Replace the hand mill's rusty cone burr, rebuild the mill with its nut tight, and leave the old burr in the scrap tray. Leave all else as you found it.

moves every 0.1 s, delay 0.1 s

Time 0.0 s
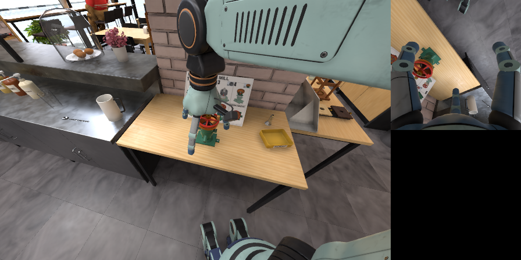C549 R506574315501600500402501483142t500418647i571541647m429541647e555506244

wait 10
B502499495
B506498484
B511495468
B516492453
B521490442
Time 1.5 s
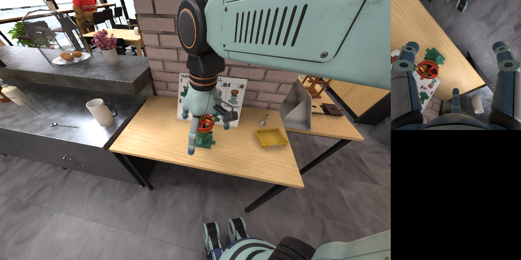C549 R506574315501600500402501483142t500418647i571541647m429541647e555506244

B523489434
B525488429
B524489432
B522490437
B519491443
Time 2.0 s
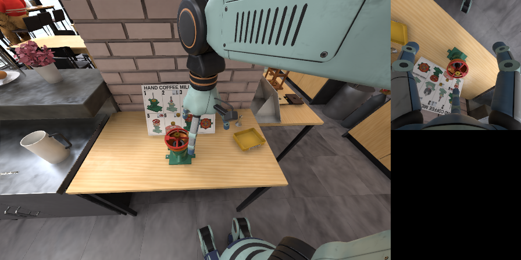C549 R506574315500600499402500483142t500418647i571541647m429541647e555506244

B515493456
B511495470
B505498486
hold
hold
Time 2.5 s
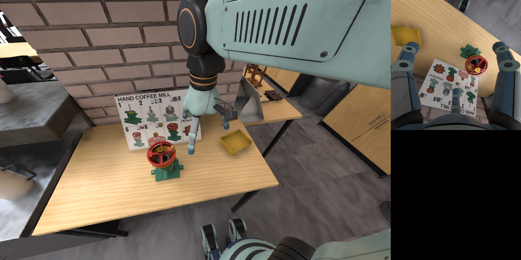C549 R506574315500600499402500483142t500418647i571541647m429541647e555506244

hold
hold
R491504502500504500500t500503500i497498500m503498500
R480507503500509501500t500512500i490494500m510494500
R470511506500514501500i490494500m510494500
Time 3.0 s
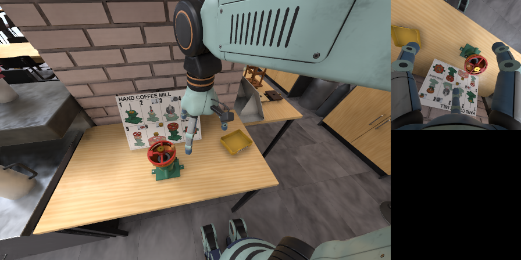C549 R503575316500600500401500487142t500420647i568539647m432539647e555506245

R465514507500517500500t500510499i491495499m509495499
R463516508500517500500t500506500i491495500m509495500
R463518507500517501500t500505500i490495500m510495500
R463520507500518501500t500505500i490494500m510494500
R463522507500518501500t500507500i490494500m510494500
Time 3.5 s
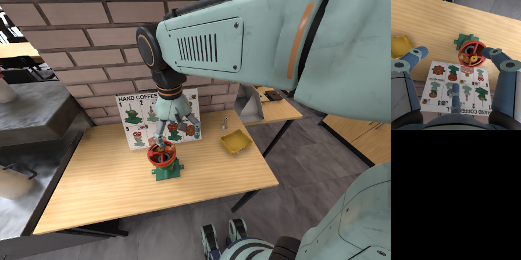C549 R482584320501600500402501522105t500436647i551529647m449529647e543510259

R464525507500517501500t500508500i490494500m510494500
R467526507500515501500t500508500i490494500m510494500
R475523505501512501500t500508500i490494500m510494500
R484518503501508501500t500509500i490494500m510494500
R492509501500504501500t500509500i489494500m511494500
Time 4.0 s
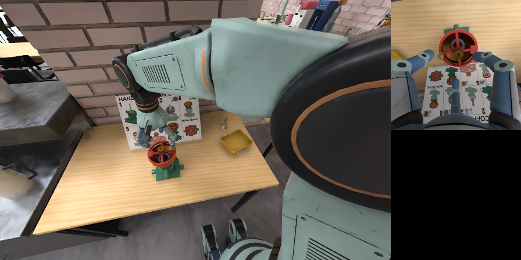C549 R468596322500600500410500544077t500447647i537521647m463521647e533514266

Rt500511500i489494500m511494500
R500500500t500512500i490494500m510494500
Rt500512500i495497500m505497500
Rt500512500i496498500m504498500
Rt500503499i498499499m502499499
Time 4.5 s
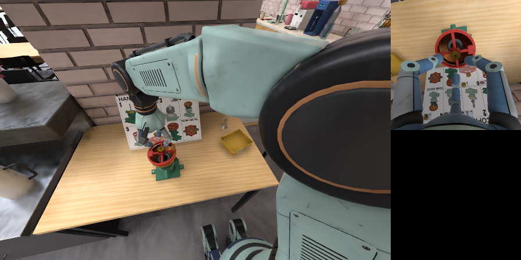C549 R466598323500600500411500546043t500467647i524514647m476514647e531515267

Rt500504498i493496497m507496497
Rt500501500i499500500m501500500
R500501500500511500500t500503501
R500504500500529500500t500503501
R500506500500541500500t500502500i501500500m499500500
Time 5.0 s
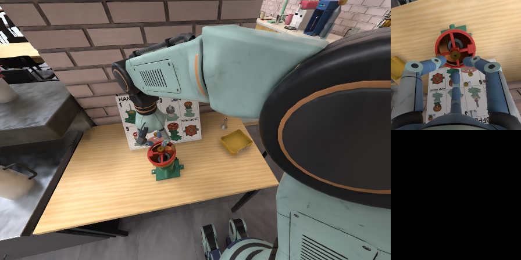C549 R466598323500600500418500557037t500471647i521513646m479513646e531515267

R500506500500546500500t500506498i492495497m508495497
R500506499500547500500t500502500i501500500m499500500
R500506499499547500500
R500506499499548500500
R500506500500548500500
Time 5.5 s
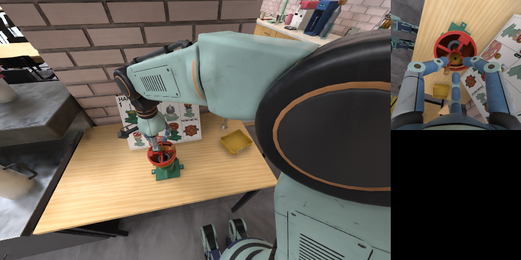C549 R466601322500600500491500600034t500474646i521512646m479512646e530515268

R500506500500548500500
R500506499500547501500
R500507499500548501500
R500506500500547500500
R500506500500547500500
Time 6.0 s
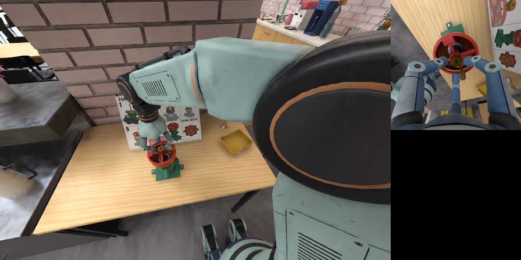C549 R466605322500600500572500569036t500474647i522513646m478513646e530516268

R500506500500548500500
R500506500500547500500
R500506500500548500500
R500507500500545501500
R500508500500541501500
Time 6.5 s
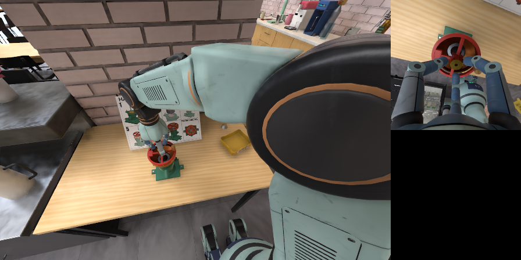C549 R466608322500600500599500486036t500474647i522513646m478513646e529516269

R500506500500529500500
R500503500
R500501500500502500500
hold
Rt500501500i499500500m501500500
Rt500505500i496498500m504498500
R501501500
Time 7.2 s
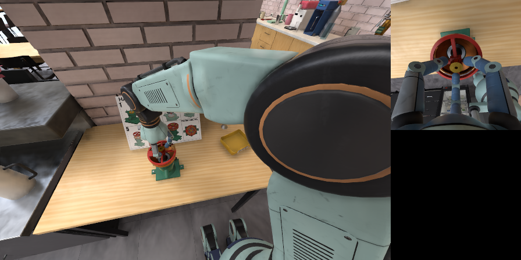C549 R466610322500600500589500454035t500475647i522513646m478513646e529516269

R501502500t500505500i496498500m504498500
Rt500505500i496498500m504497500
Rt500505500i496498500m504497500
Rt500499500i496497500m499500500
Rt500504498i496497498m505497498
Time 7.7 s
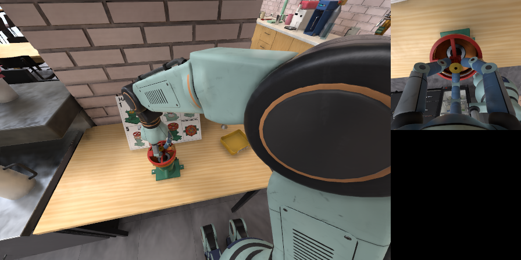C549 R467611322500600500589500455024t500481647i517510647m482510647e529516270

Rt500510495i489493493m513493493
Rt500513494i486492492m516491492
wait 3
R500499500500486500500
R500499500500463500500
R500499499500449500500
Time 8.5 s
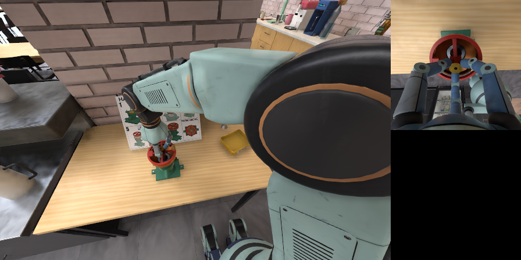C549 R467611322500600500595500470022t500482646i514511646m482508646e529516269

R500499499500446500500t500513494i488487492m519495491
R501499500500445500500t500511495i491486493m517498493
R501499500500445500500t500512495i492483493m519501493
R500499501501443500500t500514494i491479491m519502493
R500499502501444500500t500516492i490475489m521504491
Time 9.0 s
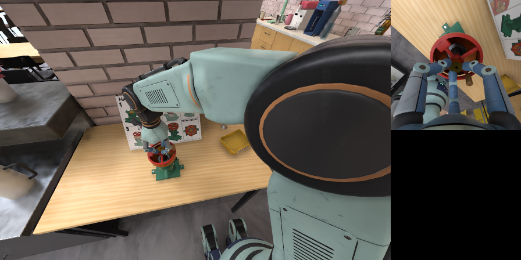C549 R467611322500600500575500566020t500482646i511516646m483502645e529516270

R499499502500445500500i489474488m522503490
R498500502500445500500m520501491
R498500501501444500500
R497499500501444500500
R497500500500444500500
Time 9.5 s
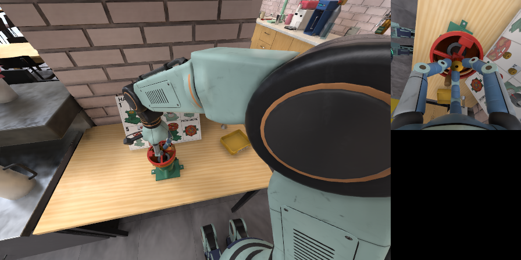C549 R467611322500600500480500598020t500482646i517512647m487507645e529516269

R497500499500445500500
R497499498500444500500m517499492
R498500498500445500500
R498500497500444500500i484477486
R499499497500444500500
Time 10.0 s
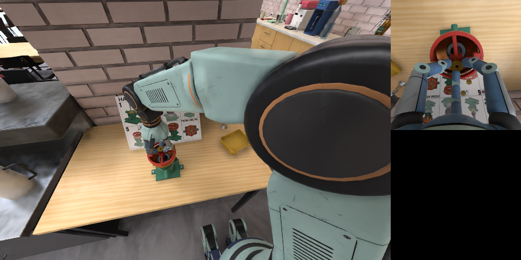C549 R467611323500600500405500532020t500482646i518511647m487508645e529517269

R499499497500444499500
R500499496501445499500i483477486m516499493
R501499496500445500500
R502499496500444500500
R502498497500445499500
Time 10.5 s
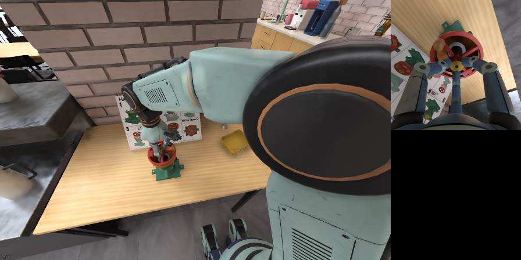C549 R466610323500600500425500434020t500482646i519510647m488509645e529517270

R503498497501444499500
R504498498500445500500i481479486m515498493
R504498499500445500500
R504498500501444500500
R504497500501444500500
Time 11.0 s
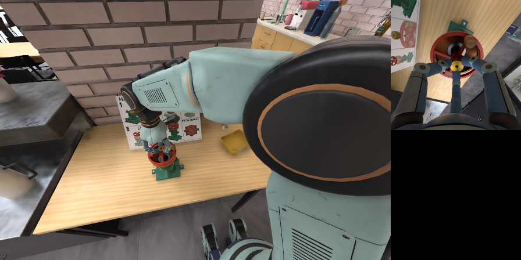C549 R466610322500600500529500404020t500482646i519509647m488509645e529516270

R504497501501459499500t501516492i480480485m514498493
R504497502500481499500
R503497502500496500500t501516492m513498494
hold
Rt501515493i480482486m511497495
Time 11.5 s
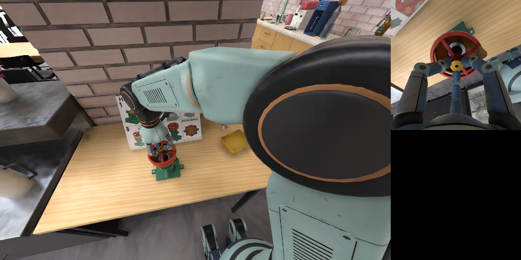C549 R466610322500600499563499422021t500482646i519509647m487509645e529516270

Rt500508497i490491495m506499498
R503497503t500499500i501500500m500501500
R503497503501503500500t500498500i502501500m498502500
R503498502501506500500t500496499i504501499m497503499
R501500501500520500500t500495500i504503500m496503499
R500500500500540500500i502502500m495503499
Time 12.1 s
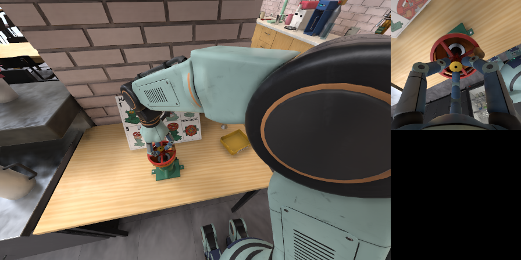C549 R467610322500600500560500420027t500479647i521510647m482510647e529516269

R500500500500552500500
R500500500500554500500m498501501
R500500500499554500500m499500501
R500500500499554500500
R500500500500554500500i499501500
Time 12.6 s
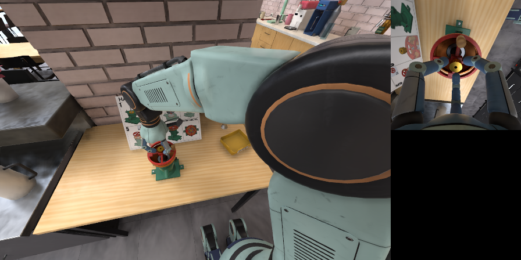C549 R467610322500600500465500406035t500475647i523512647m478513647e529516269

R500500500500555500500
R500500500500555500500
R500500500500554500500
R499500500500555500500
R500500500500554501500
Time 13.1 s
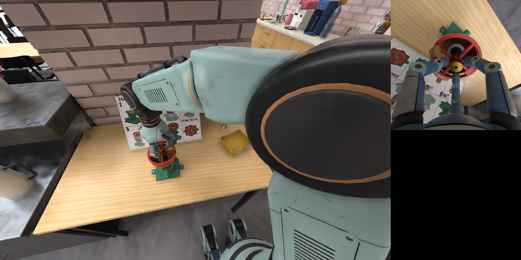C549 R467610322500600500404500473035t500475647i522513647m478513647e529516269

R500500500499554501500
R500500500499555500500
R500500500500554500500
R500500500500555500500
R500500500500555500500
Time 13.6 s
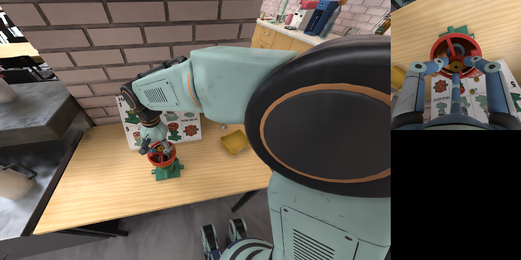C549 R467610322500600500427500568035t500475647i522513647m478513647e529516269

R500500501500555500500
R500500500500554501500
R500500500499554501500
R500500500499555500500
R500500500500554500500
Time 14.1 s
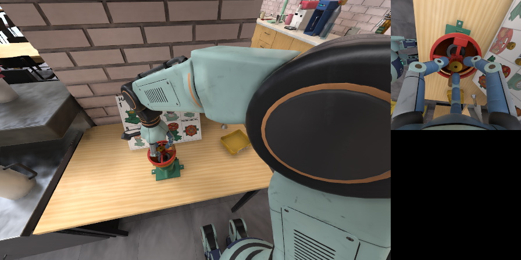C549 R467610322500600500521500598035t500475647i522513647m478513647e529516269

R500500500500555500500
R500500500500556500500
R500501500500554500500
R500501500500554500500
R500501500500540500500
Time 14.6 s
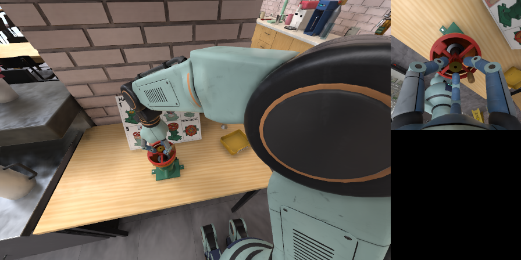C549 R467610322500600500595500532035t500475647i522513647m478513647e529516269

R500500500500519500500
hold
hold
Rt500502500i499499500m501499500
R500501500t500505500i496497500m504497500
R500502500t500505500
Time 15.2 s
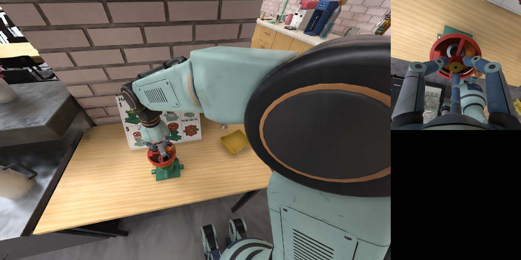C549 R467610322500600500600500496035t500475647i522513647m478513647e529516269

Rt500505500i496497500m504498500
Rt500505500i496497500m505498500
Rt500500499i496497500m505498500
Rt500502499i499500499m501499499
R500501500t500508497i493496496m507496496
Rt500513495i486493493m513492493
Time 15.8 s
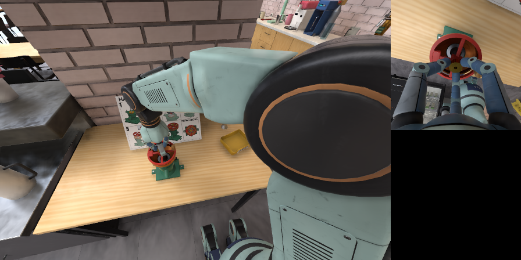C549 R467610322500600500600500496024t500480647i517509647m483510647e529517270

Rt500516493i482490490m518490490
hold
hold
R500500500500496500500
R500500500500477500500m517489490
R501500500500456500500
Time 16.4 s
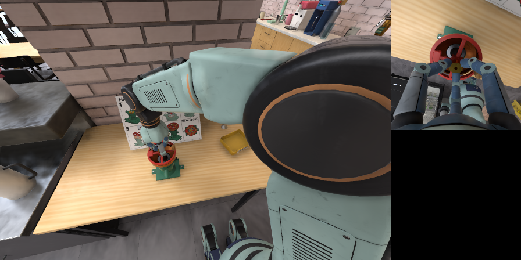C549 R466611322500600500599500511021t500482647i515510646m483509646e529517270

R501500500500446500500
R500500500501446500500
R501500500501445500500
R501499500500445500500i485489491m518491490
R501500500500445500500
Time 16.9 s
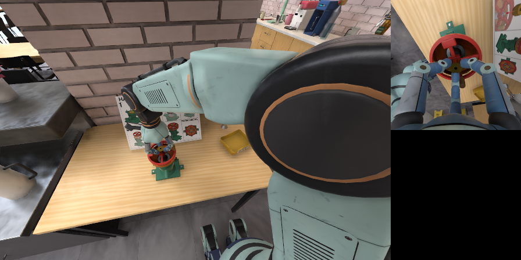C549 R466611322500600500551500586021t500482647i515510646m483509646e529516269

R501500500500445500500
R500499500501445499500
R500500500501445499500
R500500500500446500500
R500499501500445500500
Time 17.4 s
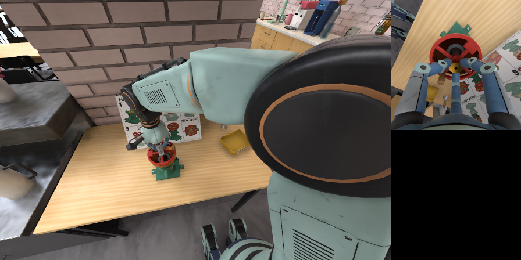C549 R466611322500600500452500588021t500482647i516509646m484509646e529516269

R500499501500444500500
R500500500501444500500
R500500500501444500500
R500499500501445500500
R500499501500445500500
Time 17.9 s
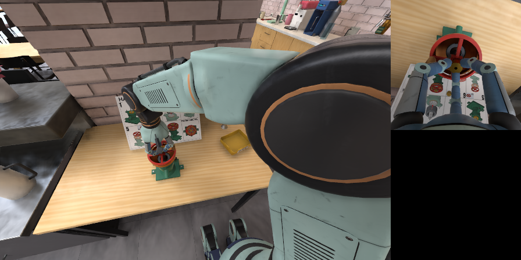C549 R467610322500600500400500502021t500482647i516509646m484509646e529516269

R500499501500445500500
R500499500501444500500
R500498500501444500500
R500498500501444500500
R500498500501446500500
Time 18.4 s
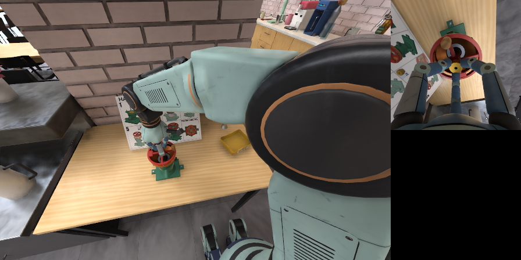C549 R467610322500600500447500415021t500482647i516509646m484509646e529516269

R500498500501444500500
R500498500500445499500
R500497500500444500500
R500497500500449500500
R500497500501467500500
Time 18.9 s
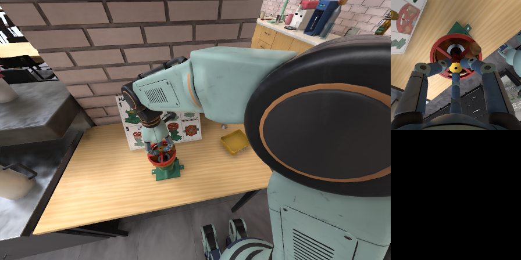C549 R467610322500600499546500411021t500482647i516509646m484509646e529516269

hold
Ri484488490
hold
Rt500511495i488491493m513492493
R500498500t500504498i496497498m505497498
Rt500499500i501501500m499500500
R500499499500503500500t500497500i503502500m497501500
R500499499500510500500t500495500i504502500m496502500
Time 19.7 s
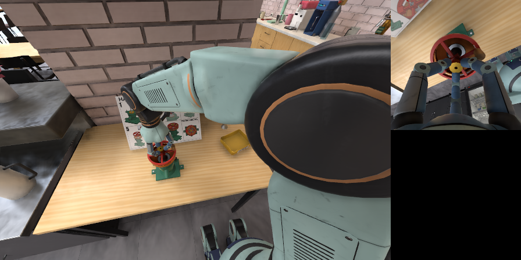C549 R467610322500600500562500421024t500481647i517510647m482510647e529516269

R500500500499527500500t500493500i505503500m495503500
R500500500499544500500t500495500i503502500m497502500
R500501500500553500500t500498500
R500500500500554500500
R500500500500554501500
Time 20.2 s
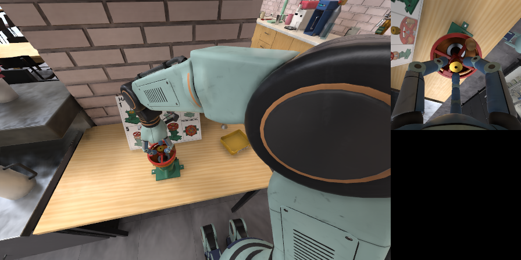C549 R467610322500600500507500400035t500474647i522513647m478513647e529516269

R500500500500554500500
R501500500499554500500
R500500500499555500500
R500500500499554500500
R500500500500555500500
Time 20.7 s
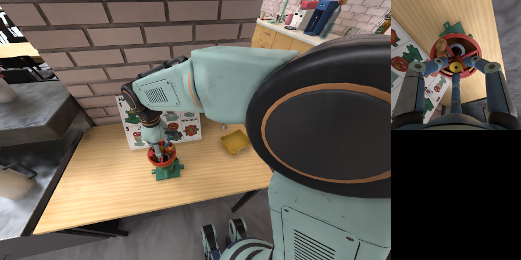C549 R467610322500600500413500451035t500474647i522513647m478513647e529516269

R500500500500555500500
R500500500500555501500
R500500500500555501500
R500500500499554500500
R500500500499555500500
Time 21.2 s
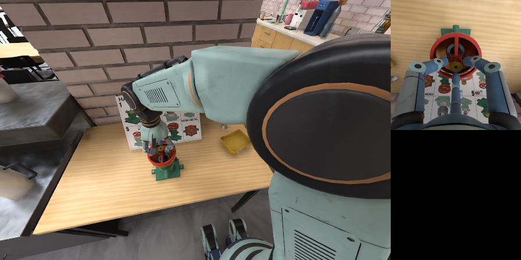C549 R467610322500600500408500540035t500474647i522513647m478513647e529516269

R500500500500555500500
R500500500500555500500
R500500500500555501500
R500500500500554501500
R500500500499555500500
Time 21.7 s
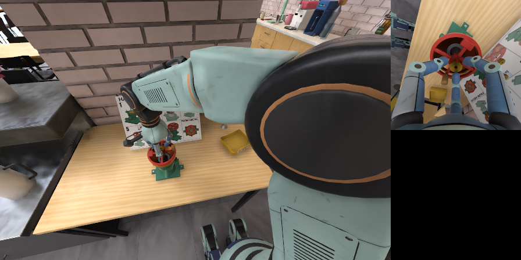C549 R467610322500600500488500599035t500474647i522513647m478513647e529516269

R500500500499555500500
R500500500500555500500
R500500500500555500500
R500500500500554501500
R500500500500555501500
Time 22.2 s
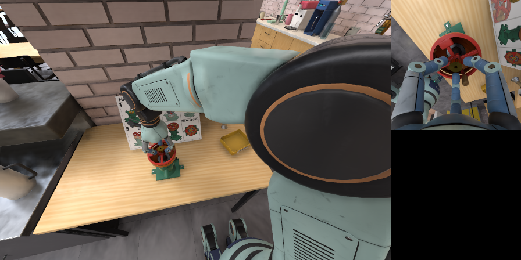C549 R467610322500600500585500553035t500474647i522513647m478513647e529516269

R500500500500551500500
R500500500500533500500
hold
hold
hold
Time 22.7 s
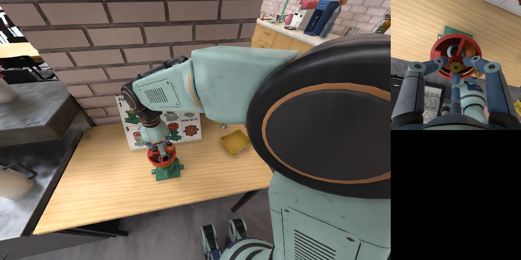C549 R467610322500600500600500496035t500474647i522513647m478513647e529516269

R500501500t500506500i496497500m504498500
R500502500
R500502500499500500500t500506500i496497500m504497500
Rt500506500i495497500m504497500
Rt500501500m504497500
Rt500504498i497498498m504498498
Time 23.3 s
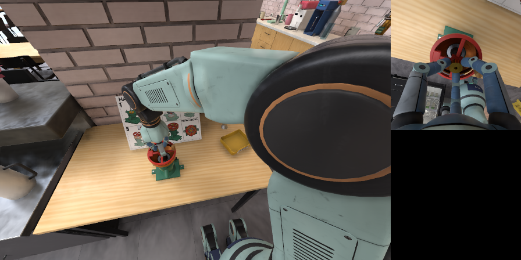C549 R467610322500600500600500496025t500480647i518510647m482510647e529516270

Rt500509495i490495494m510494494
Rt500515493i484491491m516491491
Rt500515493i482490490m517490490
hold
Ri483491491
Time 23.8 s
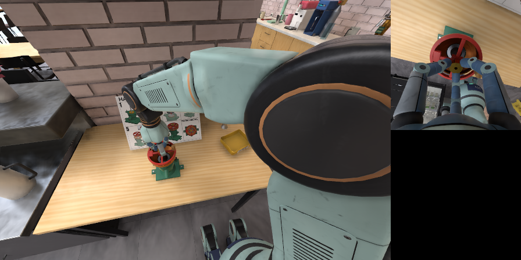C549 R467610322500600500600500496021t500482646i516509646m484510646e529516270

R501499500500496499500
R501499500500477499500
R500499500501456500500
R501499499501446500500
R501499499500446500500i485489491
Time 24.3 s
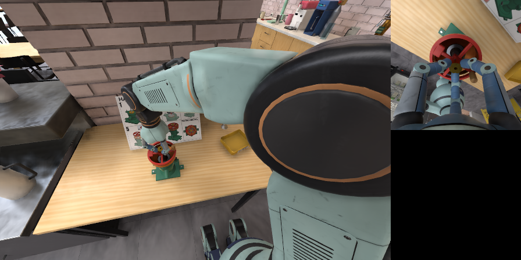C549 R467610322500600500592500540021t500482646i515510646m483508646e529516270

R501499500500446500500
R501499500500445500500
R501499500500444500500
R501499500500445500500
R501499500500445500500
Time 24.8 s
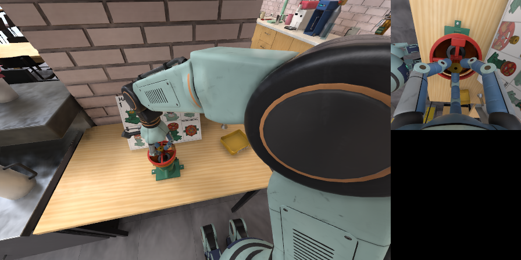C549 R467610322500600500502500600021t500482646i515510646m483509646e529516269

R501499500501445500500i485489491m518492491
R501499500501445500500
R501499500500444499500
R500499501500445499500
R500499501501445500500
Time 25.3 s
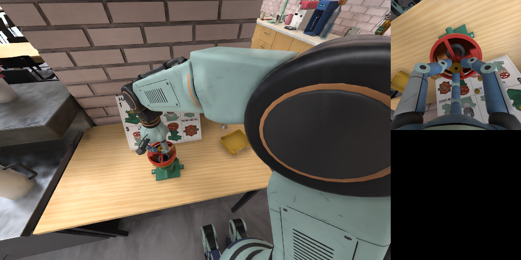C549 R467610322500600499421501561021t500482646i516509646m484509646e529516270

R500499500501444500500
R500499500500445500500
R500499500500445500500
R500499500500445500500
R500498500500446500500
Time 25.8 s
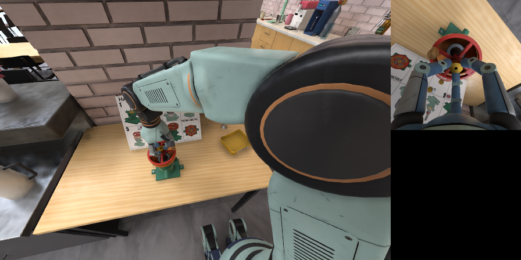C549 R467610322500600500408500462021t500482646i516509646m483509646e529516269

R500498500500444500500i485488490
R500498500501444500500
R500498500501444500500
R500497500500445500500
R500497500500446500500
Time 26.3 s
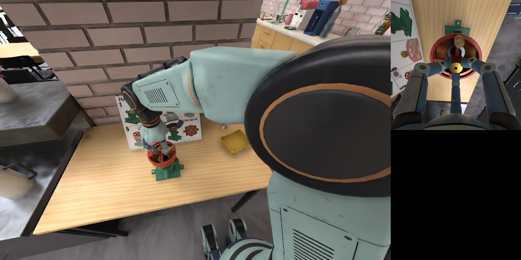C549 R467610322500600500487500401021t500482646i516509646m483509646e529516269

R500497500501445500500
R500497499501448500500
R500497499500468500500
hold
R501497500500498500500
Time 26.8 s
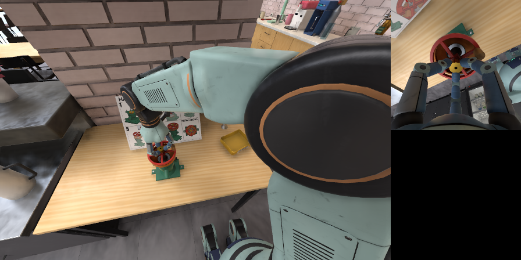C549 R467610322501600500562500422021t500482646i516509646m484509646e529516269

hold
hold
Rt500511495i488491493m513493493
R500498500500501500500t500504499i496497498m505498498
R500499500500504500500t500499500i501501500m499501500
R500499499500510500500t500497500i503501500m498502500
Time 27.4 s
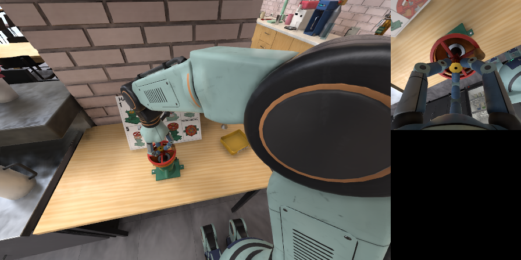C549 R467610322501600500561500421023t500481647i517509646m483510647e529516269

R500499499500527500500t500495500i504502500m496502500
R500500500500545500500t500494500i505503500m495502500
R500501500500553500500i503503500m497501500
R501501500499555501500t500498500
R500500500499555501500
